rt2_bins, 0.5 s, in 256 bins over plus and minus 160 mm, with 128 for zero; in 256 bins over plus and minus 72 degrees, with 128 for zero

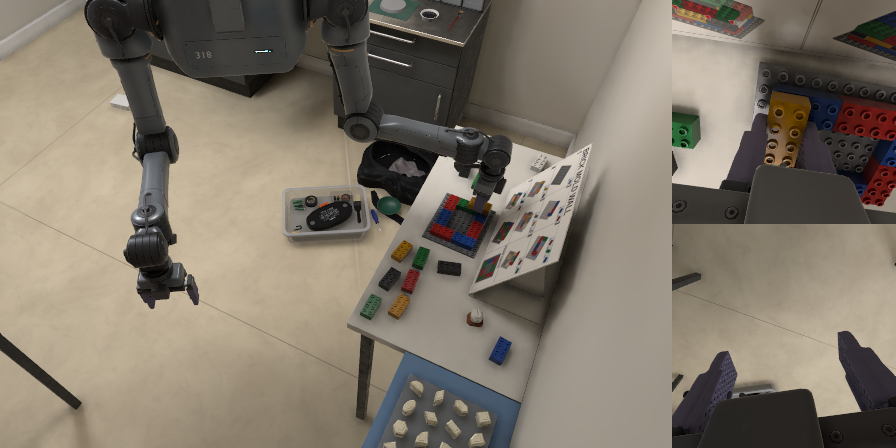R 469 -205 119, 0 0 -100, 0 -100 0, 94. L 186 640 49, 0 0 -100, 82 -57 0, 30. Base. Camera 1117 143 1193, -62 5 -79, 9 100 -1

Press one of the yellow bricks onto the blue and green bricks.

0 128 128 128 128 128 128 0 127 126 119 128 128 128 254 128 128 128
